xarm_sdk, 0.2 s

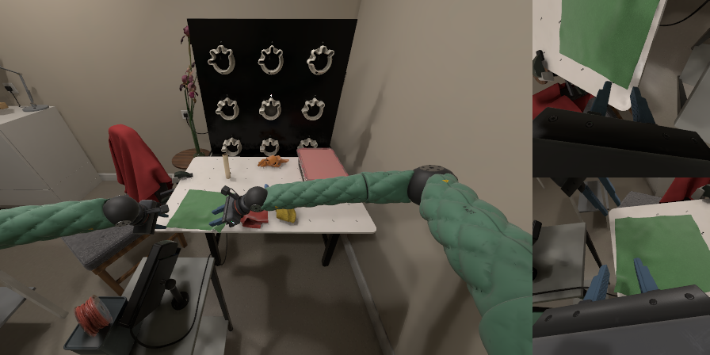R 648 225 67, 7 82 -56, 99 3 16, 42. L 637 425 50, 53 -8 -84, -85 -3 -53, 33. Base. Head 2 36. Camera 149 7 638, 80 3 -60, 4 -100 0
right.set_servo_cartesian([647.8, 225.1, 67.4, 163.7, -54.1, 105.1])
right.set_gripper_position(325)
left.set_servo_cartesian([636.8, 425.4, 49.7, -147.7, -4.7, -91.2])
left.set_gripper_position(255)
base.move(0.0, 0.0, 0.0)
head.move(2.0, 36.1)

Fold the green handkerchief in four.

right.set_servo_cartesian([651.2, 224.8, 87.9, 168.0, -47.9, 100.2])
left.set_servo_cartesian([639.7, 425.6, 71.3, -152.3, -5.0, -91.8])
left.set_gripper_position(286)
base.move(-0.1, -0.1, 0.0)
head.move(1.9, 36.0)
